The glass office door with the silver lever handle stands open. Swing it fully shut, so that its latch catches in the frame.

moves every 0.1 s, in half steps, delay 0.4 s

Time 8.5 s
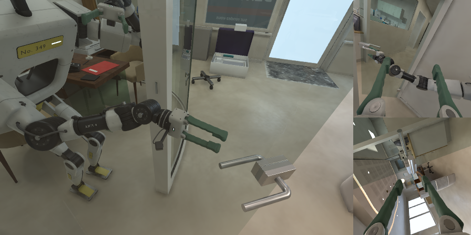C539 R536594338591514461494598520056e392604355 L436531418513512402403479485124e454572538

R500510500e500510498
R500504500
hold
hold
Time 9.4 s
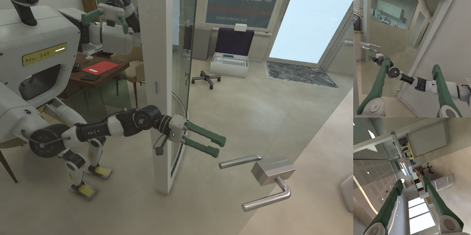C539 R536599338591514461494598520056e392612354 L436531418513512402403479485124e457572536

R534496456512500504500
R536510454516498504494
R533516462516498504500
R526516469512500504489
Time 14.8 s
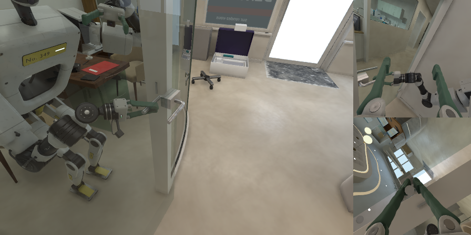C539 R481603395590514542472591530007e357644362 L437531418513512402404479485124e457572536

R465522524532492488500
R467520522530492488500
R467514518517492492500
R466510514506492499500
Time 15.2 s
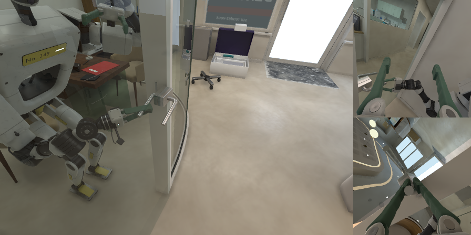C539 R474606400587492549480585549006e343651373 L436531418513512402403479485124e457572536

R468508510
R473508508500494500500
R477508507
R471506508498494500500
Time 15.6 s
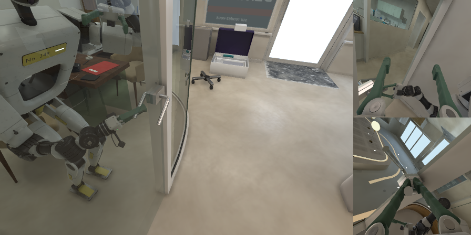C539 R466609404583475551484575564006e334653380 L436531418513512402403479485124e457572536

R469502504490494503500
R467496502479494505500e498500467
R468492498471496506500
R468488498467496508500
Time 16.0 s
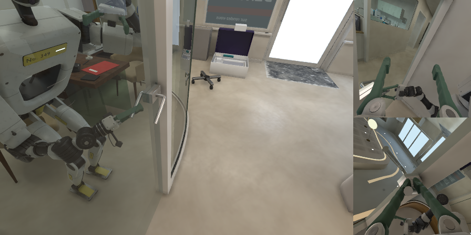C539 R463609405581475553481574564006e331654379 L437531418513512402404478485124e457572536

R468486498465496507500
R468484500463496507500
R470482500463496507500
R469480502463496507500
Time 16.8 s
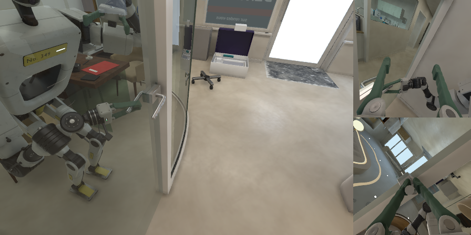C539 R462604402582509557468589532007e344648356 L437531418513512402404478485124e457572536

R473498508
hold
R475498507
R489498505498498498500
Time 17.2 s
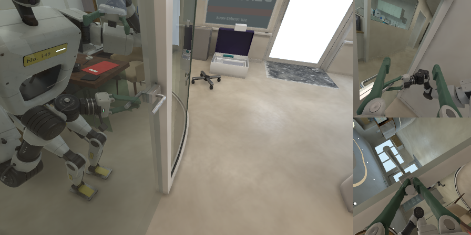C539 R461601401581525554462592514007e356639342 L438532418513512402404478485124e457572536

R504498501498502498500
R512498498498504498500
R515498496500504498500
R512498498
hold
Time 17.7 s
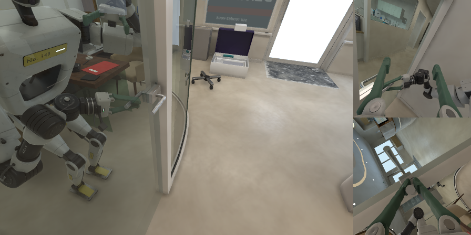C539 R461601401581525553462592513007e357638342 L437531418513512402404479485124e457572536

R506496499
hold
R504496501
R498496502
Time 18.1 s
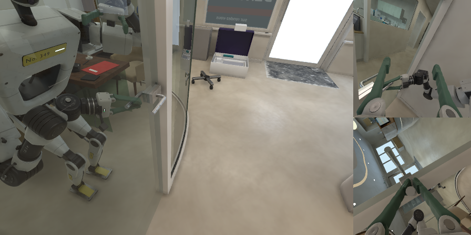C539 R463601401582525552464592513004e356639343 L436531418513512402404479485124e457572536

R491496505500498500534
R489496505
hold
hold
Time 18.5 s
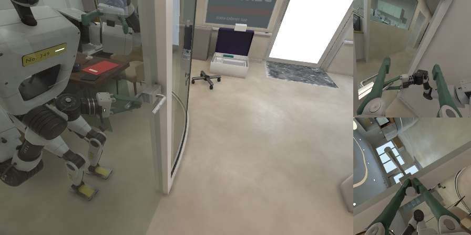C539 R463601401582525552464592513003e356639343 L436531418513512402403479485124e457572536

hold
hold
R498500502500498502514
R479492509500492500500
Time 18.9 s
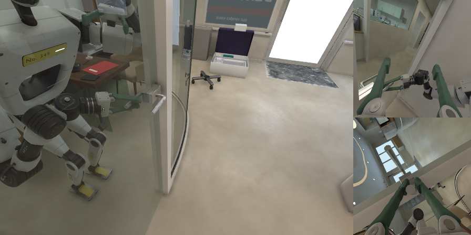C539 R461601401582524552464592513021e356639343 L436531418513512402403479485124e457572536

R459486517500484500529e493482459
R438480524500476500500e486464422
R421474532500470500540e487458416
R412474537500466500536e486454420
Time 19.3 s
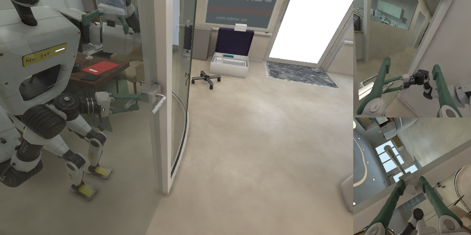C539 R461601401581525553463592513048e357639342 L436531418513512402404479485124e457572536

R415474535502468500537e488460438
R432478527502474500500
R453484520500480500500
R476492511500488500500
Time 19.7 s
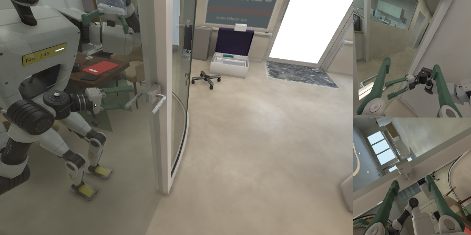C539 R449597407572525565462592507087e354632329 L436531418513512402403479485124e457572536

hold
hold
hold
hold
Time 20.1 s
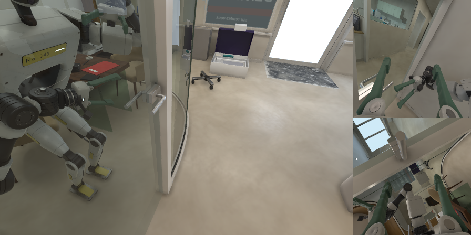C539 R434592413559525577461592500124e353626320 L436531418513512402403479485124e457572536

hold
hold
hold
hold
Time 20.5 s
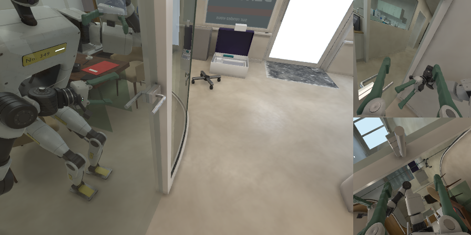C539 R433592413557525578461592499124e353626319 L436531418513512402403479485124e457572536

hold
hold
hold
hold
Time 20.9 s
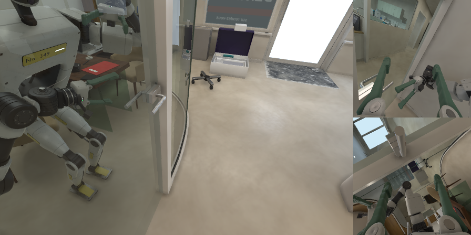C539 R433592413557525578461592499124e353626319 L436531418513512402403479485124e457572536

hold
hold
hold
hold
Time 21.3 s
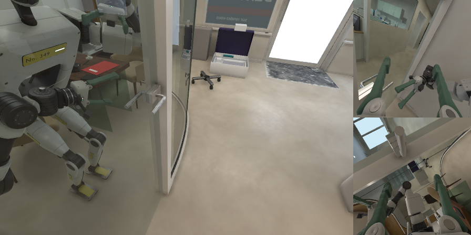C539 R433592413557525578461592499124e353626319 L436531418513512402403479485124e457572536

done
